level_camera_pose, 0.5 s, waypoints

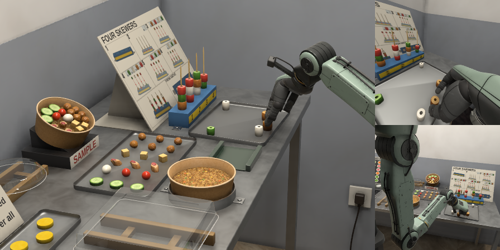R 210 628 1588, -42 91 6, 14 0 99, 19, tips 20 29 148, 20 83 150, 8 52 89, -13 49 79. Base. Camera 672, -1 38 93, 100 2 0
R552657647458591506514500599019t500500500i500500500m500500500r500500500 B500500500

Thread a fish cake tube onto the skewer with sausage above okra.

R552661648458591506514500599019
